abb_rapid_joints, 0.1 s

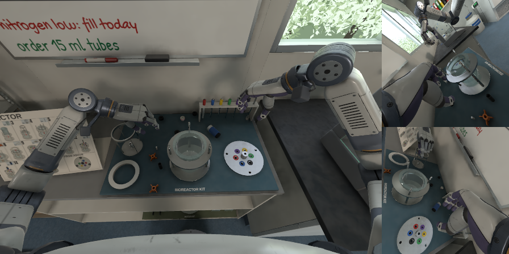R joints 48 50 -25 120 79 -91 0, 478 -203 1094, 0 -1 -100, 63 78 0, 45, tips 15 17 124, 21 77 125, 4 77 125, -12 77 122, -27 79 109. L joints 29 44 -20 107 100 -78 -55, 479 158 1003, 10 -35 -93, -1 93 -36, 32, tips 15 -14 125, 15 -77 125, 6 -44 74, -10 -40 66, -22 -39 60. Torso joints 732. Base. Head 0 50. Camera 127 0 1439, 64 0 -77, 0 -100 0
T_ROB_R: MoveAbsJ [48.0,49.7,-24.6,120.2,78.9,-91.3,0.4], vmax, fine, tool0;
T_ROB_R: g_MoveTo 44.9;
T_ROB_R: Set_thumb [15.0,16.8,124.4];
T_ROB_R: Set_index [21.0,76.9,125.3];
T_ROB_R: Set_middle [4.0,76.5,125.4];
T_ROB_R: Set_ring [-12.4,77.4,121.8];
T_ROB_R: Set_little [-27.3,79.4,109.3];
T_ROB_L: MoveAbsJ [29.4,43.5,-20.3,107.0,99.6,-77.6,-55.3], vmax, fine, tool0;
T_ROB_L: g_MoveTo 31.7;
T_ROB_L: Set_thumb [14.9,-13.7,124.8];
T_ROB_L: Set_index [15.1,-76.9,125.4];
T_ROB_L: Set_middle [6.2,-43.7,74.2];
T_ROB_L: Set_ring [-10.2,-40.4,66.1];
T_ROB_L: Set_little [-21.6,-38.7,59.6];
Set_torso [732.1];
Set_base [0.0,0.0,0.0];
Set_head [0.0,50.1];

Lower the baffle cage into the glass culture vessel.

T_ROB_R: MoveAbsJ [48.0,49.7,-24.7,120.2,78.9,-91.4,0.5], vmax, fine, tool0;
T_ROB_R: g_MoveTo 44.7;
T_ROB_R: Set_thumb [15.1,16.6,124.4];
T_ROB_R: Set_index [21.0,77.2,125.6];
T_ROB_R: Set_middle [4.0,76.7,125.4];
T_ROB_R: Set_ring [-12.4,77.8,121.7];
T_ROB_R: Set_little [-27.3,79.3,109.3];
T_ROB_L: MoveAbsJ [30.9,48.0,-19.7,104.0,96.9,-80.5,-60.1], vmax, fine, tool0;
T_ROB_L: g_MoveTo 25.9;
T_ROB_L: Set_thumb [14.9,-16.7,123.8];
T_ROB_L: Set_index [15.1,-71.9,124.4];
T_ROB_L: Set_middle [6.1,-43.5,74.7];
T_ROB_L: Set_ring [-10.3,-40.5,65.4];
T_ROB_L: Set_little [-21.4,-38.6,59.7];
Set_base [0.1,0.0,0.0];
